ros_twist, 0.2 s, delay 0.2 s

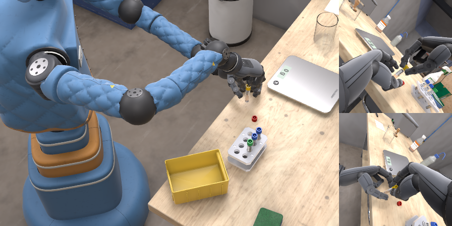R 650 -265 81, 1 0 -100, 99 13 1, 8, tips 17 33 123, 24 55 124, 6 60 125, -13 42 57. L 651 -261 40, 3 -99 -10, -100 -3 0, 32, tips 17 -22 123, 26 -71 124, 6 -71 125, -13 -40 66. Camera 314 -1375 1409, 5 62 -78, 98 -17 -7

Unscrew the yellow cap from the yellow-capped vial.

right_twist: {linear: {x: 0.001, y: 0.000, z: -0.007}, angular: {x: 0.00, y: 0.00, z: 0.00}}
right_gripper: {position: 0.000}
right_thumb: {thumb_x: 0.000, thumb_y: 0.000, thumb_z: 0.000}
right_index: {index_x: 0.000, index_y: 0.000, index_z: 0.000}
right_middle: {middle_x: 0.000, middle_y: 0.000, middle_z: 0.000}
right_ring: {ring_x: 0.000, ring_y: 0.000, ring_z: 0.000}
left_twist: {linear: {x: -0.001, y: -0.003, z: -0.001}, angular: {x: 0.00, y: 0.00, z: 0.00}}
left_gripper: {position: 0.032}
left_thumb: {thumb_x: 0.000, thumb_y: 0.000, thumb_z: 0.000}
left_index: {index_x: 0.000, index_y: 0.000, index_z: 0.000}
left_middle: {middle_x: 0.000, middle_y: 0.000, middle_z: 0.000}
left_ring: {ring_x: 0.000, ring_y: 0.000, ring_z: 0.000}
